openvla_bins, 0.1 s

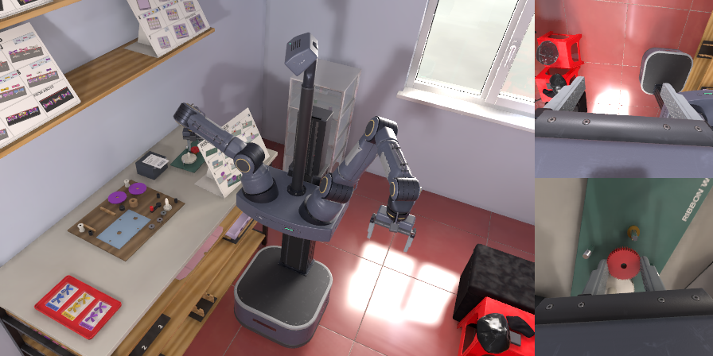R -396 -162 2340, -4 77 64, 100 2 4, 44. L 392 204 1394, -4 77 64, -89 -32 32, 110. Base. Camera 1441, 4 -77 -64

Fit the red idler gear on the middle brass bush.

128 129 129 128 128 128 81 128 128 128 128 128 128 255 128 128 128
